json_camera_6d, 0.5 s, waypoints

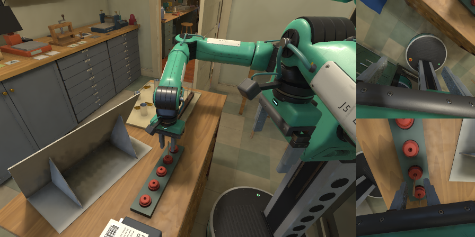R -39 104 718, -3 80 60, -93 -23 27, 32. L 194 55 409, -3 80 60, -7 -60 80, 110. Base. Camera 614, 3 -80 -60
{"right": {"position": [-0.039, 0.104, 0.718], "rotation": [-0.358, 0.550, -0.755, -0.933, -0.233, 0.272], "gripper": 0.032}, "left": {"position": [0.194, 0.055, 0.409], "rotation": [-0.997, 0.019, -0.075, -0.071, -0.601, 0.796], "gripper": 0.110}, "base": [0.000, 0.000, 0.000]}

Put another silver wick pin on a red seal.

{"right": {"position": [-0.018, 0.024, 0.691], "rotation": [-0.398, 0.539, -0.743, -0.917, -0.258, 0.304], "gripper": 0.032}, "left": {"position": [0.195, 0.056, 0.409], "rotation": [-0.997, 0.018, -0.075, -0.071, -0.600, 0.797], "gripper": 0.110}, "base": [0.000, 0.000, 0.000]}
